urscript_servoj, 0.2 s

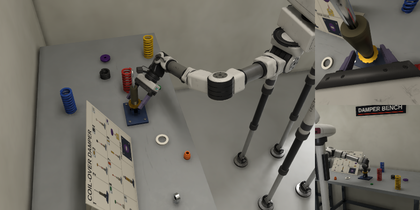R joints -24 97 107 103 135 87 -112, 847 -145 863, 70 31 -64, 41 -91 1, 72. Torso joints 600. Base. Camera 1057 861 1937, -20 -65 -73, -95 30 0
servoj([-0.4103, 1.6977, 1.8698, 1.7929, 2.3647, 1.5182, -1.9525])
rq_move(89)
set_torso([0.600])
set_base([0.000, 0.000, 0.0000])

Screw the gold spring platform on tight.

servoj([-0.2591, 1.6435, 1.8431, 1.5783, 2.2644, 1.7547, -2.1030])
set_base([0.000, 0.000, -0.0001])
